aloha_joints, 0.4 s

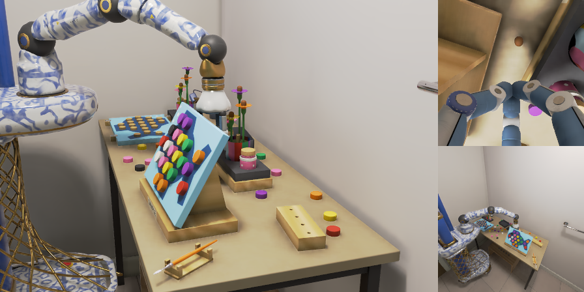R joints 44 65 -3 50 0 63 -37, 501 -461 122, -1 -6 -100, 99 -14 0, 0, tips 0 -6 147, 7 5 147, -7 5 147. Torso joints 570. Base. Camera 141 -1730 535, 27 91 -30, 96 -28 -1
[0.768, 1.141, -0.052, 0.871, 0.002, 1.095, -0.651, 0.00, 0.000, -0.006, 0.147, 0.007, 0.005, 0.147, -0.007, 0.005, 0.147, 0.570, 0.000, 0.000, 0.000]

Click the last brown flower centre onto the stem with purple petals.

[0.772, 1.231, -0.050, 0.860, 0.003, 1.010, -0.650, 0.00, 0.000, -0.003, 0.145, 0.002, 0.003, 0.144, -0.003, 0.003, 0.145, 0.570, 0.000, 0.000, 0.000]
